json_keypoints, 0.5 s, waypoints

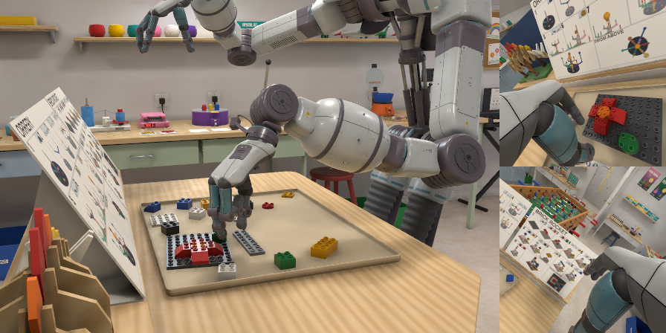R 650 -301 427, 0 0 -100, 100 0 0, 119, tips 21 -14 152, 30 130 154, 6 130 155. L 714 319 71, 1 0 -100, -87 -49 -1, 24, tips 21 -27 153, 22 -89 155, 9 -55 93. Camera 1064 1140 390, -42 -88 -22, -90 43 -1
{"right": {"points": [650.1, -300.8, 547.3, 580.7, -301.1, 427.3, 719.7, -300.9, 427.4], "thumb": [21.3, -13.6, 151.9], "index": [29.9, 129.6, 153.6], "middle": [5.7, 130.3, 154.5]}, "left": {"points": [712.3, 318.4, 191.1, 694.6, 307.9, 70.9, 732.7, 329.6, 71.4], "thumb": [21.5, -27.5, 153.2], "index": [22.4, -88.6, 155.1], "middle": [8.8, -54.7, 92.5]}}

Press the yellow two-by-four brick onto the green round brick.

{"right": {"points": [650.2, -300.0, 547.3, 580.7, -300.6, 427.3, 719.7, -300.4, 427.4], "thumb": [21.2, -13.5, 151.9], "middle": [5.7, 130.2, 154.5]}, "left": {"points": [637.0, 347.8, 187.0, 615.8, 349.7, 66.9, 659.0, 343.7, 67.2], "thumb": [21.6, -27.3, 153.2], "index": [22.4, -88.5, 155.1], "middle": [8.8, -54.8, 92.8]}}
